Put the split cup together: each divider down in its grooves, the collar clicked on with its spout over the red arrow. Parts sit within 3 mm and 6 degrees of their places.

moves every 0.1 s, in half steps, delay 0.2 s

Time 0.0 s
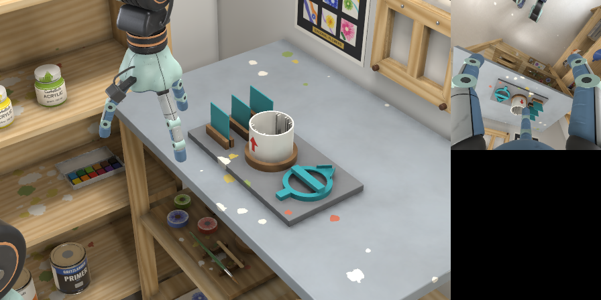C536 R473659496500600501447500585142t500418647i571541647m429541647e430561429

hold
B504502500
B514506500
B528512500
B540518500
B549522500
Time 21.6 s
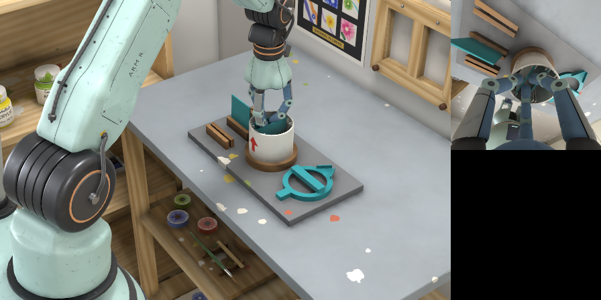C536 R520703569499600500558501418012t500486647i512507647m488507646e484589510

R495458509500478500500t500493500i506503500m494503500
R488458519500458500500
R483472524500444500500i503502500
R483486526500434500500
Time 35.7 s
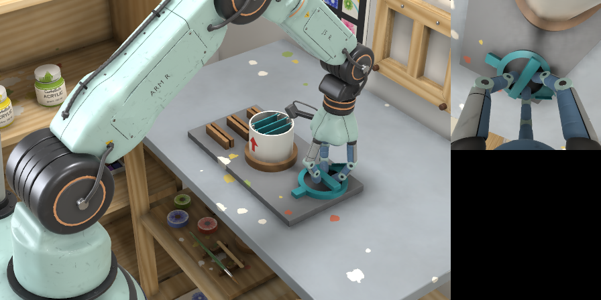C536 R549719543490599494582511556024t500477647i516510647m484510647e504601504

Ri494496499m501499498
hold
Ri494496499
Ri494495499
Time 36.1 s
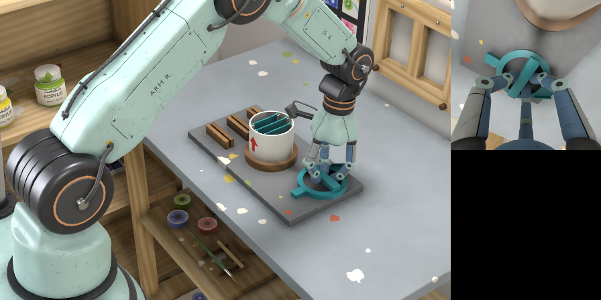C536 R549719543490599494582511556020t500477648i512508647m487508648e504601504

Ri494495499m500499500
Ri493494498
Rt500508497i492494495m505496498
Rt500513494i487490490m511493493
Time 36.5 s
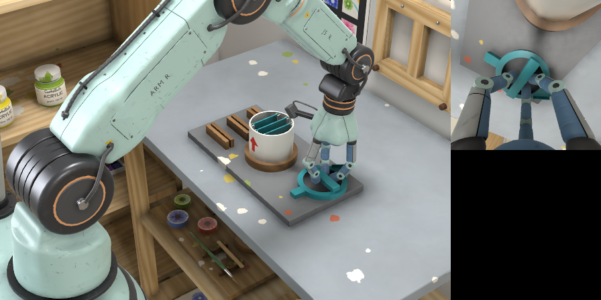C536 R549719543490599494582511556018t500476648i509507649m487508646e504601504

Rt500517492i483488486m515491490
Ri486487488m512493492
Ri488487490
Rt500515494i489487491m510493494
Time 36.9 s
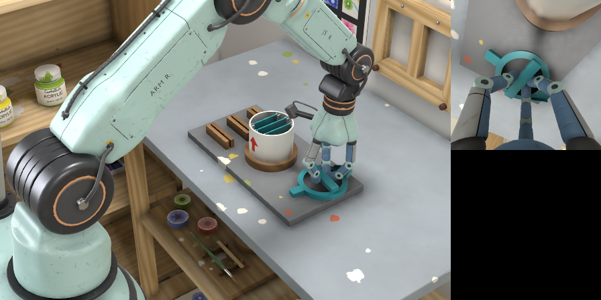C536 R549719543490599494582511556012t500477647i504507646m491506644e504601504

R500498500
R500486500
R500468500
R500442500
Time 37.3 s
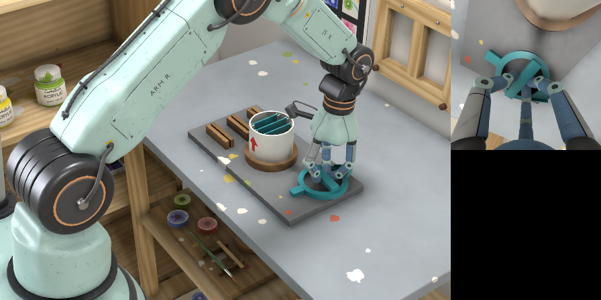C536 R549718543490599494582511556011t500478647i504507646m492506644e504600504

R500422500500498500500t500516493i490486491m510492494
R500410500500482500500
R498418502500462500500
R493436505500440500500
